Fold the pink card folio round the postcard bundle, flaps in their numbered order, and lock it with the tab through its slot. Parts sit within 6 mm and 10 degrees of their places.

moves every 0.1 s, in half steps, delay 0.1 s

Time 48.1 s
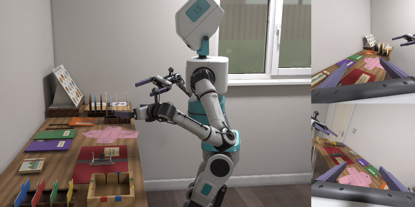C512 R482589755424517437435471571128e588626815 L470592636438516577577492563128e573617605

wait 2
L494502501499500502500
L487504501495500504500
L479506503493500507500
L472508506491498511500
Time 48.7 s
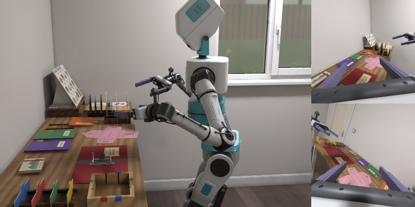C512 R482589755424517437435471571128e588626815 L467593636438517576577496564128e572617605

L465510506487498513500
L458512508483498515500
L450514510481498518500
L445516511477498521500e471496490
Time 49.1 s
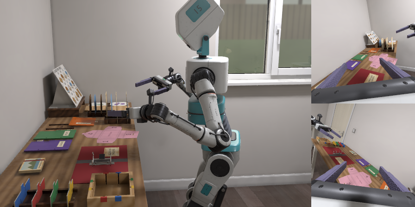C512 R482589755424517437435471571128e588626815 L458595638435519574576513564128e566618605

L439516512471498522500
L433518513466498526500
L428518517463498531500
L426516518458498534500
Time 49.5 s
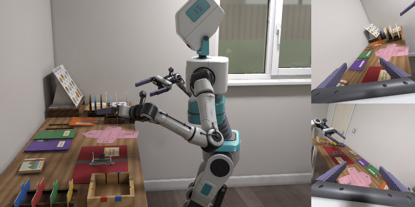C512 R482589755424517437435471571128e588626815 L443599641430523568570543557128e557617602

L423514518452500536500e454488489
L423512518447502539500e452482485
L423510518441502542500e451482487
L422506520436502546500e450480488
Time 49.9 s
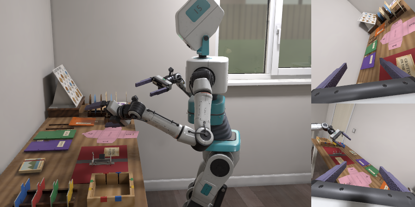C512 R482589755424517437435471571128e588626815 L426602645424527559552579531128e546614600

L423500518431504550500e450476488
L427494519424506553500e452474490
L430488518420508555500e452470490
L436482517415508559500e454466489
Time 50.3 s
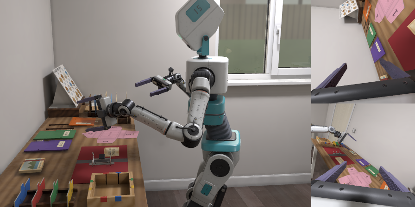C512 R482589755424517437435471571128e588626815 L410601650416525548516596478128e535608598

L443478517410510560500e458462487
L451472520406512562500e460458488
L460470521402514565500e464456486
L468472522398516567500e468454486
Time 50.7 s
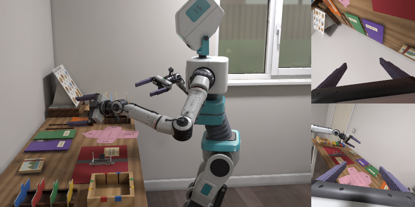C512 R482589755424517437435471571128e588626815 L399595654410515541473554420128e526599595

L477476523396518566500
L487482523396520566500
L498492521395522567500
L506502516394526566500
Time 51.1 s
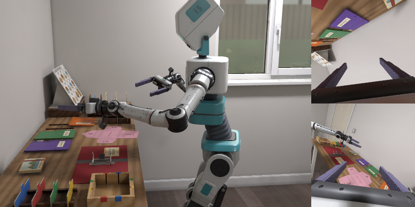C512 R482589755424517437435471571128e588626815 L396591659412504547455464419128e521589592

L508508510394526569500
L508500506398528574500
L511488509408532573500e483460496
L516472513421532568500e482458498
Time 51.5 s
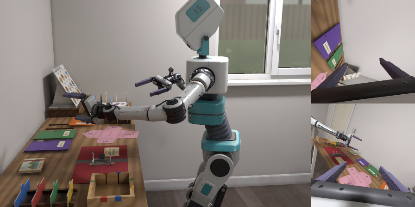C512 R482589755424517437435471571128e588626815 L397591661423501564483403482128e518579590

L523466513431532560500e487462498
L529474510436532553500e493460496
L531484501441530549500e496462495
L531494489443530546500e498468496
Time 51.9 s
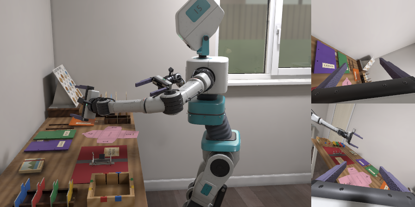C512 R482589755424517437435471571128e588626815 L403585663439508579527409530128e516571589

L532504481443530542500e497470498
L532514471446528538500e503472495
L532520463448526535500e507472493
L532522456450526529500e506476494
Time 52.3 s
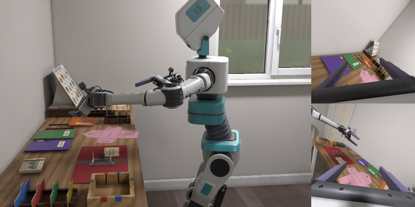C512 R482589755424517437435471571128e588626815 L410588657451526583560441554128e517565588

L530524451453524524500e504478493
L528526444458522520500e507482493
L529526442460522517500e508486496
Re502498501 L527526441462522513500e507484497
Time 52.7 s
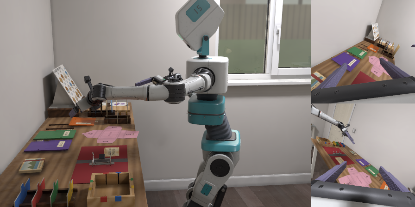C512 R482589755424517437435471571128e588626815 L417593645460547579577471556128e519561587

L527524441466520511500e507484500
L526522443470516509500e509488497
L525520447472514506500e509490497
L525518452476514503500e507492497
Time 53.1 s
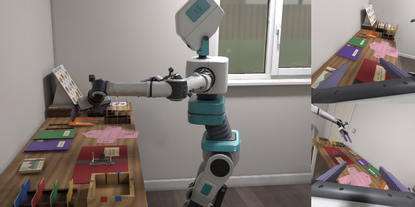C512 R482589755424517437435471571128e588626815 L423598632466562571586490550128e521558586

L523516455479512503500e507496497
L519512460483510503500e506492499
L517510468487508501500e504494498
L512506474488506499500
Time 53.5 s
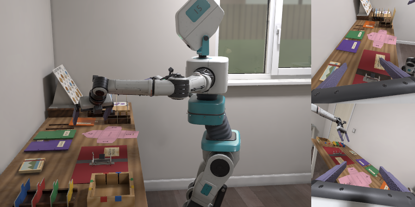C512 R482589755424517437435471571128e588626815 L427601623470570565590498544128e523557585

L511506481491506499500
L506504487494504501500
hold
L501500498
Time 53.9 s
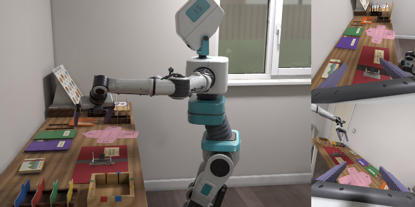C512 R482589755424517437435471571128e588626815 L429602620472573562591500541128e523557585

hold
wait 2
B500500504
B500500512
B500500521
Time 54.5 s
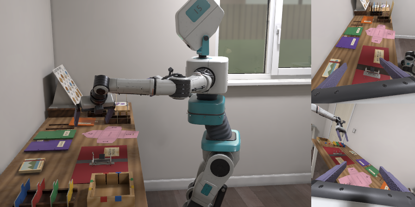C512 R481589754425517436434471570128e586626815 L431602618471573562590500543128e525557584

L501502498 B500500530
L501500498 B500500539
R499500497 L501500498 B500500547
L501500498 B500500554
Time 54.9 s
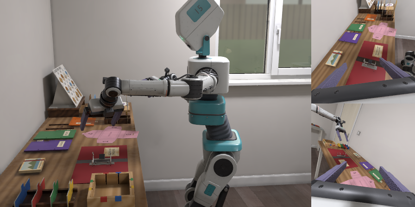C512 R477589742433517428427471562128e574626815 L442602601464573558585500553128e540557578

L501500498 B500500561
L501500498 B500500567
B500500571
B500500574
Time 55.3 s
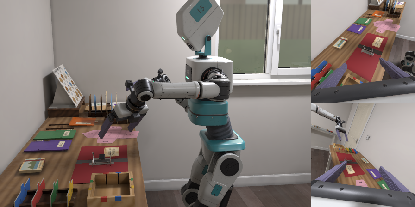C512 R473589720449517416416471546128e554626811 L468602575453573549573500569128e568557573

B500500577
B500500580
B500500580
B500500579
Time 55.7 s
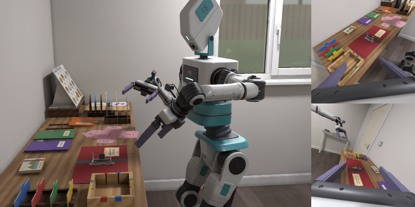C512 R474589694470517406407471524128e530626802 L504602552442573537554500584128e602557574

R500500500 L500500500 B500500578
B500500576
B500500572
B500500567
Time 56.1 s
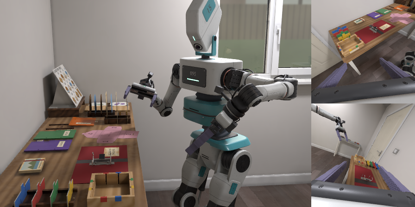C512 R481589669493517402404471502128e511626788 L543602538435573522533500594128e633557583

B500500561
B500500554
B500500548
R499500502 L497500501 B500500540
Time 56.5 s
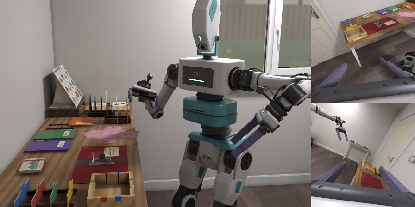C512 R489589653510517402405471485128e499626774 L573602534432573511516500599128e654557594

B500500532
R499500502 L497500501 B500500523
B500500514
R499500502 L497500501 B501500505
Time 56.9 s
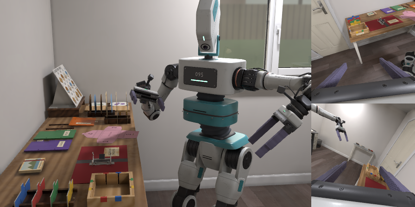C512 R494589646517517403407471478128e494626768 L587602534432573506509500600128e663557599

B508500500
B520500499
B533500500
B544500501
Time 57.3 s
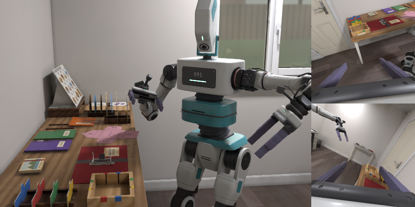C512 R489588641517517403407471478128e489626763 L581602529432573506509501600128e658557593

B553500501
B559500500
B562500500
B561500501
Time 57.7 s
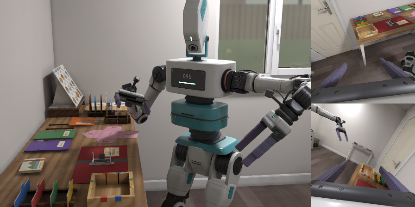C512 R472589622518517403407471478128e472626744 L564602510432573506509500600128e641557575

B557500501
B551500500
B543500500
B532500500
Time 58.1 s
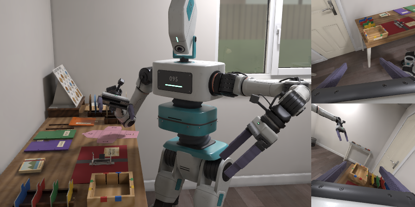C512 R456589604518517403407471478128e456626726 L549602492432573506508500600128e626557557

L502498501500500500500 B520500500
hold
B500500496
B498500488
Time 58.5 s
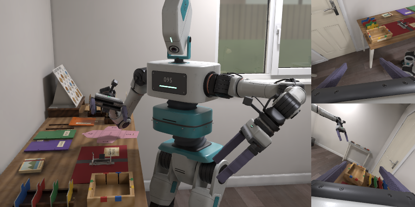C512 R453589601517517403407471478128e453626723 L545602489432573506509500600128e622556553

B499500480
L496502499 B500500473
R499500502 B501500465
B501500458
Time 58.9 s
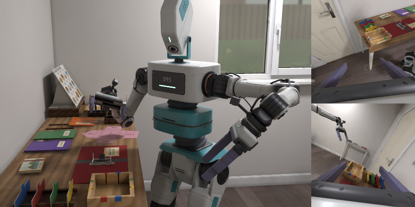C512 R448589608509517402405471486128e458626730 L531602489433573511517500599128e613557547

L497500501 B501500451
B500500445
B500500440
R499500502 B500500435
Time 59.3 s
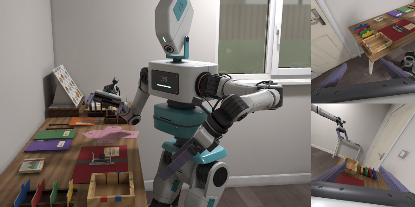C512 R440589624493517402404471502128e470626742 L501602493436573523533500594128e592556537

B500500430
B500500426
B500500424
L499500502 B500500421
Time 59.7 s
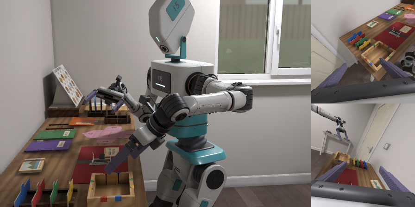C512 R433589648471517406407471523128e489625756 L464602506442573536553500585128e561556528

B500500419
B500500418
B500500419
B500500419
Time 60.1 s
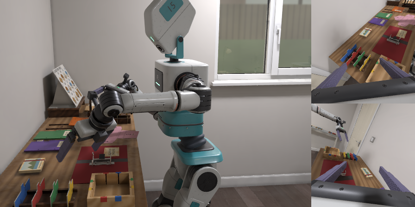C512 R432589675449517416416471545128e513625766 L426602530453573550573500569128e526556527

B500500420
B500500422
B500500426
B500500429
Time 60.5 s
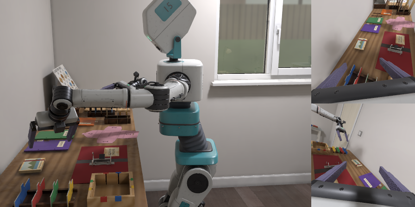C512 R437589701430517430429471564128e538625770 L397602561466573559587500549128e494556534

B500500433
B500500438
L499498497 B500500443
B500500449
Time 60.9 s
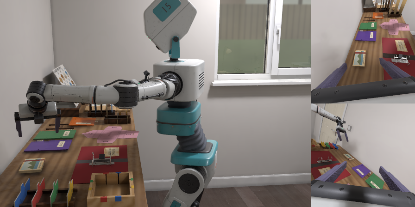C512 R446589720418517445443471577128e558625768 L380602591479573565595500532128e469556546

R498500499 B500500456
B500500463
L501502498 B500500470
B500500478
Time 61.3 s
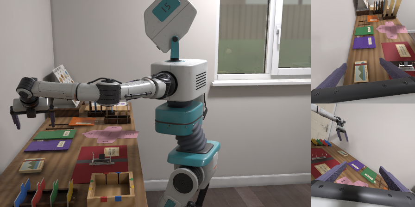C512 R453589731412517455452471583128e570625765 L372602610486573567598500520128e456556555

R501500498 L501500498 B500500485
R499500497 L501500496
hold
hold
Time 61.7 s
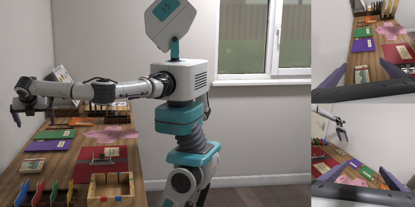C512 R455589733411517458455471584128e572626764 L370602614488573567598500518128e453557557

hold
hold
L496524495500500500486
L492548487
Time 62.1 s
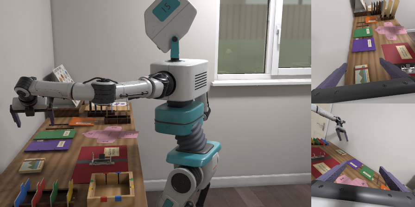C512 R455589733411517458455471584128e572626764 L370604613488573567598500518128e453557557

L488564482
L486572481
L485576483
L487576484
